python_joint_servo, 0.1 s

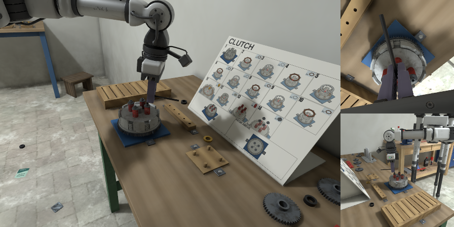R joints -19 101 92 99 -100 -92 -1, 681 -245 118, -2 9 -100, -98 -20 0, 5. Torso joints 611. Base. Camera 171 -459 392, 83 25 -51, 31 -95 5
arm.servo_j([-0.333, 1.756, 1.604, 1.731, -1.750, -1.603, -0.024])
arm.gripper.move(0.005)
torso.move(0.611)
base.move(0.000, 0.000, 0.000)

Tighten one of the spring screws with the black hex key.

arm.servo_j([-0.340, 1.754, 1.600, 1.738, -1.747, -1.596, -0.025])
arm.gripper.move(0.000)
